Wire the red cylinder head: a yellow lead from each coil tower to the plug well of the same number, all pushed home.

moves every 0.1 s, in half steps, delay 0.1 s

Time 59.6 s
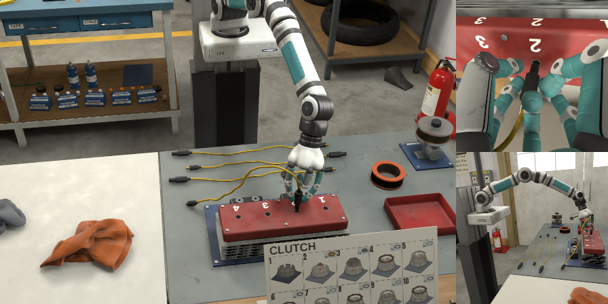C537 R549749526484591463569483429029t500469646i526492608m510513650r512483593l484492651e527648637

R498500506477500502500
R500498507482500502500
R500498507487500501500
hold
hold
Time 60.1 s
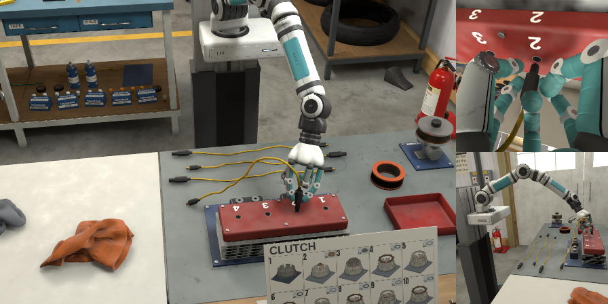C537 R549750526483582446569471434029t500469646i526492608m510513650r512483593l484492651e528642640

hold
hold
hold
R496498502507500500500
R496496502517500499500
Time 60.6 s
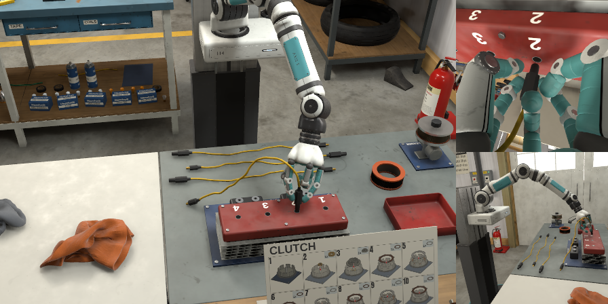C537 R549750526483582445569471434029t500469646i526492608m510513650r512483593l484492651e528642640

R497494501523500498500
R498496499523500498500
R499496497518500498500
R498496499514500497500
hold
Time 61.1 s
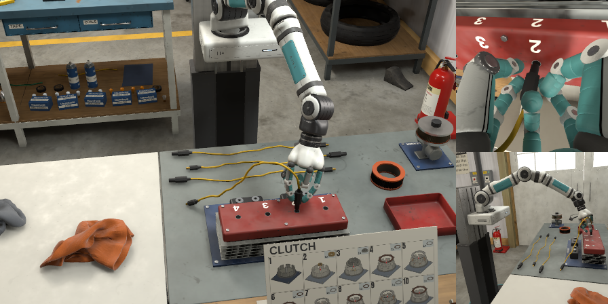C537 R549750526483591461569482430029t500469646i526492608m510513650r512483593l484492651e527648637

hold
hold
hold
R497498501
hold
